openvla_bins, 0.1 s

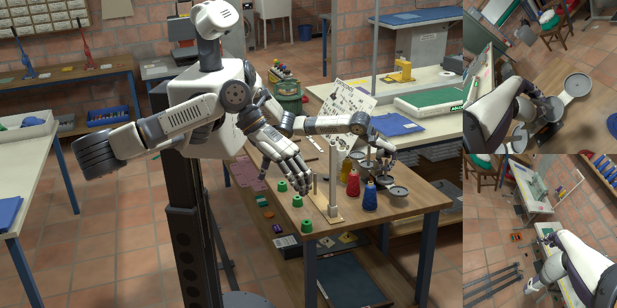R 119 61 989, 10 90 43, 82 18 -54, 96, tips 15 -12 123, 21 106 124, 4 106 125, -13 107 122, -28 104 102. L 612 53 1724, 10 89 44, -100 10 3, 3, tips 16 -38 124, 24 -57 125, 6 -55 125, -10 -40 59, -21 -39 54. Base. Camera 976, -10 -89 -44

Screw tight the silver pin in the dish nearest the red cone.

128 128 128 128 128 128 255 128 128 128 128 128 128 128 128 128 128 128 128 128 128 128 128 128 128 132 161 144 0 128 128 128 128 128 128 128 128 128 128 128 128 128 128 128 128 128 128
